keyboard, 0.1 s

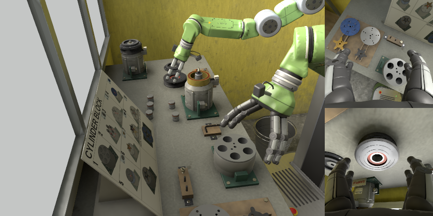R 15 578 1140, -38 92 10, -25 0 -97, 126, tips 19 -74 146, 18 74 146, -18 74 147, -18 -74 147. L 180 438 472, -49 84 -24, -48 -3 87, 126, tips 18 74 147, 18 -74 147, -18 -74 147, -18 74 147. Base. Camera 637, -4 57 82, 100 8 0

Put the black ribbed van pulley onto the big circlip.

R> f7 w1
